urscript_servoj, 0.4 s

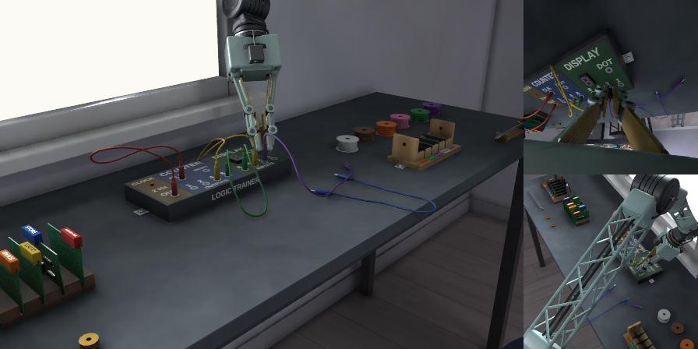R joints 67 62 85 34 59 -147, 483 -662 74, 32 47 -82, -82 58 1, 9. Torso joints 224. Camera 1311 154 466, -66 -65 -37, -70 71 -1
servoj([1.1749, 1.0788, 1.4796, 0.5959, 1.0303, -2.5591])
rq_move(241)
set_torso([0.224])

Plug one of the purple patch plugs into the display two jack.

servoj([1.1736, 1.0973, 1.4731, 0.5975, 1.0195, -2.5632])
rq_move(255)
